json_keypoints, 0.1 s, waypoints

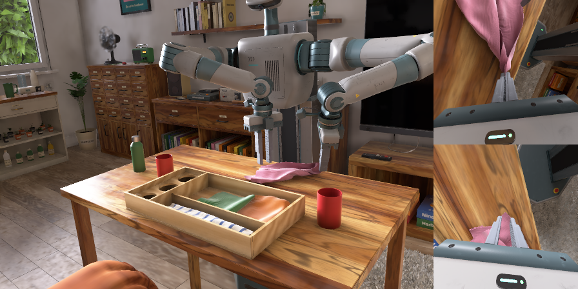R 390 129 34, -1 0 -100, -88 47 1, 24. L 353 332 35, -26 -21 -94, -81 -49 33, 2. Base. Camera 1425 802 460, -73 -63 -28, -64 77 -6
{"right": {"points": [390.8, 128.3, 154.3, 409.4, 118.4, 34.1, 370.6, 138.9, 34.5]}, "left": {"points": [384.3, 356.8, 147.6, 344.0, 326.7, 38.1, 361.6, 337.3, 30.9]}, "base": [0.0, 0.0, 0.000]}

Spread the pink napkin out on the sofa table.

{"right": {"points": [389.6, 129.0, 151.6, 408.4, 119.4, 31.4, 369.4, 139.2, 31.7]}, "left": {"points": [384.4, 356.2, 147.8, 344.7, 326.9, 38.0, 360.8, 336.6, 31.4]}, "base": [0.1, 0.1, 0.000]}
